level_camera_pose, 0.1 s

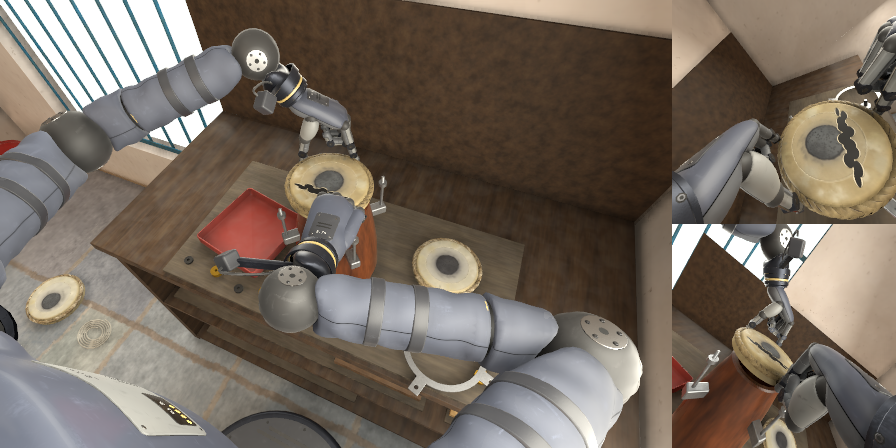R -22 487 366, 16 85 50, 26 -53 81, 0, tips 21 44 80, 18 45 123, 6 44 74, -10 40 66, -22 38 60. L -31 485 521, 0 100 -10, -100 0 -4, 60, tips 11 5 124, 14 -96 126, 6 -43 72, -9 -40 64, -21 -39 58. Base. Camera 789, -3 80 60, 100 4 0
R494622341516585550526447581000t500500500i500500500m500500500r500500500l500500500 L492621380500600490400500496060t500500500i500500500m500500500r500500500l500500500 B500500500

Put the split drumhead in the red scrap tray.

R491619343516585551525447581000i498510503 L488619381501599490400500495042t505487502i502509502m500500497r500500497l501500499
